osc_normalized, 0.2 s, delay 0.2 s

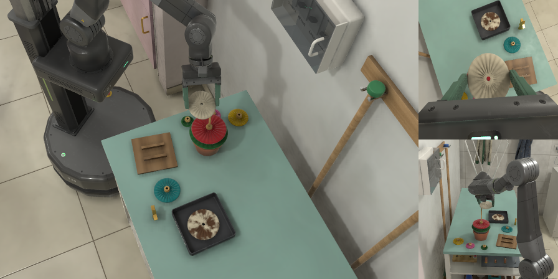R 588 -149 278, 25 -39 -89, -83 -55 1, 83. Base. Camera 887 -887 1454, -17 47 -87, 91 42 5

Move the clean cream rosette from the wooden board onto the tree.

[0.010, 0.012, -0.004, 0.000, 0.000, 0.000, -0.49, 0.000, 0.000, 0.000]
